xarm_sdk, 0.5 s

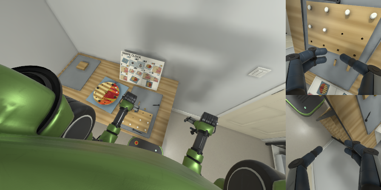R 385 -253 978, 24 35 -91, 52 74 42, 56, tips 0 -37 145, 12 36 147, -12 36 147. L 352 198 954, 4 -33 -94, -8 94 -33, 29, tips 0 23 130, 12 -22 131, -12 -23 131. Base. Camera 91 21 1828, 43 16 -89, 34 -94 0
right.set_servo_cartesian([384.5, -252.7, 977.7, 154.9, -0.1, 145.1])
right.set_gripper_position(375)
right.move_thumb(0.0, -36.8, 144.9)
right.move_index(11.5, 36.0, 146.7)
right.move_middle(-11.5, 36.0, 146.6)
left.set_servo_cartesian([352.1, 198.1, 954.2, -160.9, 0.3, -174.8])
left.set_gripper_position(194)
left.move_thumb(0.0, 23.5, 129.8)
left.move_index(11.5, -22.2, 130.6)
left.move_middle(-11.5, -22.5, 130.6)
base.move(0.0, 0.0, 0.0)

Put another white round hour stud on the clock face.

right.set_servo_cartesian([384.3, -252.5, 977.8, 154.8, -0.2, 145.1])
right.set_gripper_position(376)
right.move_thumb(0.0, -36.9, 144.9)
right.move_index(11.5, 36.4, 146.7)
left.set_servo_cartesian([311.5, 127.7, 913.4, -162.1, 0.1, -174.8])
left.set_gripper_position(195)
left.move_thumb(0.0, 23.4, 129.8)
left.move_index(11.5, -23.0, 130.7)
left.move_middle(-11.5, -22.3, 130.5)
